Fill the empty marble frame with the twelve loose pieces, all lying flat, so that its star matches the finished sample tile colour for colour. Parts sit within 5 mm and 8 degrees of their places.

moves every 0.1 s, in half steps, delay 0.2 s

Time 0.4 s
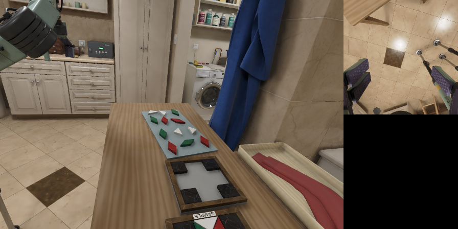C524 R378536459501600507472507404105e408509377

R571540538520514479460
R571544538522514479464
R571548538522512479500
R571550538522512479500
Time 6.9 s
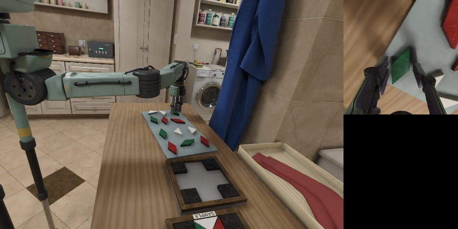C524 R516598491500600500440500420046e481541407

hold
hold
hold
hold
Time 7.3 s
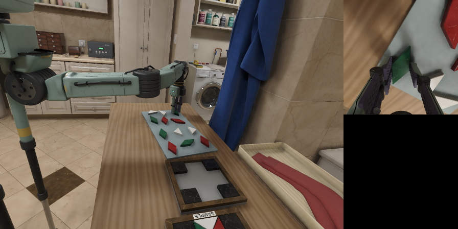C524 R516598491500600500440500420033e481541407

R500500500500500500492
R500496500
R500488500
R501476494
R503464480500498500500
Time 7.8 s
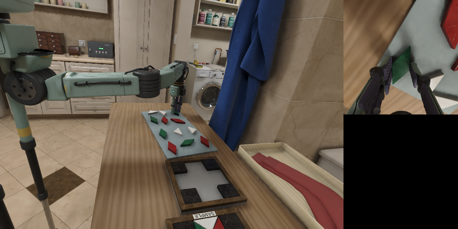C524 R516598491500600500440500420033e481541407

R505460456
R506464430e505478436
R509472408500498502500e502482415
R510480392e498488402
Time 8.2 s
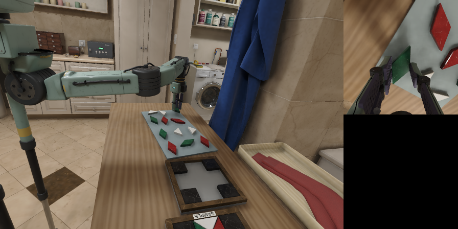C524 R517591486501600500441501419033e482538402

R511488388500498502500e492496399
R511494388e486500400
R508498390498498502500e483500410
R509500388498498502500e477502409
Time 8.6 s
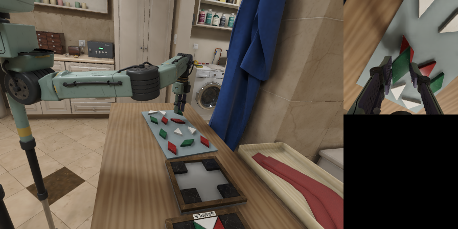C524 R519587464501600501442501419033e481535382

R511500388e474504415
R510500390500498502500e469504418
R511500388500496500500e465506419
R510500390e462504425
